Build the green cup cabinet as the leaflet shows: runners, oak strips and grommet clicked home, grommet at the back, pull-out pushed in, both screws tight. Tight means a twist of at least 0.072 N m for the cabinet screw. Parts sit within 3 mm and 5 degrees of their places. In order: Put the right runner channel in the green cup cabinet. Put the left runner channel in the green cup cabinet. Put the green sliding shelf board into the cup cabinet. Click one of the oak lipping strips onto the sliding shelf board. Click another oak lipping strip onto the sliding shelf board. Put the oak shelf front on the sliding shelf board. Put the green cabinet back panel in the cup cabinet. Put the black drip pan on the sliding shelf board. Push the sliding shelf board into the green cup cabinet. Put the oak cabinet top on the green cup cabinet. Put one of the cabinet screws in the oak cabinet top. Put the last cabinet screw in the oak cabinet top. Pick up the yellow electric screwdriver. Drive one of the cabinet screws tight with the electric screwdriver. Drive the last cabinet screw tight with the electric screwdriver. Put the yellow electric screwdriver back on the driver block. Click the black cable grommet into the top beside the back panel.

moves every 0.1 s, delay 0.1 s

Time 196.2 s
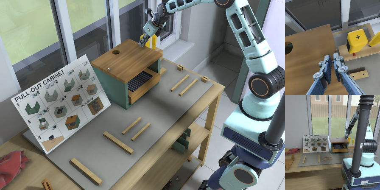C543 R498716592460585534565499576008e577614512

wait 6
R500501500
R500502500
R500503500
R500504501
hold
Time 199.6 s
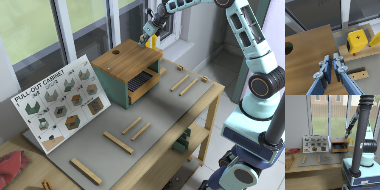C543 R498716592460585534565499576008e578614512

R500498500
hold
hold
hold
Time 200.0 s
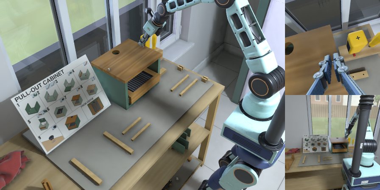C543 R498715592460585534565499576008e578613511

R501501500501500502500
R501501499503500504500
R502500499504500504500
R502500499504501503500
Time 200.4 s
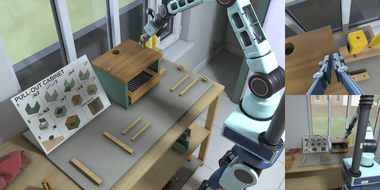C543 R498715592457582537565499576008e579613511

R501501500502500502500
R500502500
R500502500
R500502500
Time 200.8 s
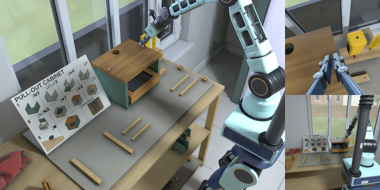C543 R498716592455580539565499576008e581612511

R500503500
R500503500
hold
hold
R500500500
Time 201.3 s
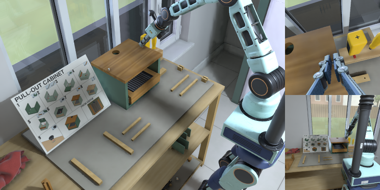C543 R498716592455580539565499576008e580612511

R500497500
R499497500
R498498500
hold
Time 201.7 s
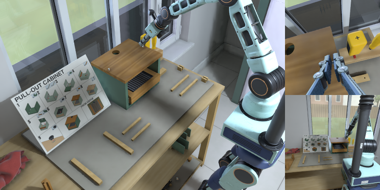C543 R498715592455581539565499576008e581612511

R499501500
R499502500
R499503500
R499504500
